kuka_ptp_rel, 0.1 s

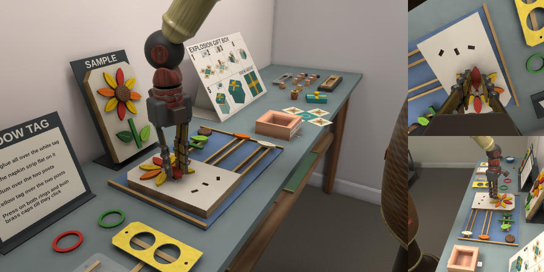R joints -35 46 23 75 -1 37 -131, 577 382 67, 0 -1 -100, 23 97 -1, 23. Torso joints 327. Camera 68 814 465, 62 -66 -43, -74 -68 -3

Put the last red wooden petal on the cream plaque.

PTP_REL {A1 0.05, A2 0.20, A3 0.04, A4 -0.12, A5 0.00, A6 -0.12, A7 -0.05}
GRIP(15.0)
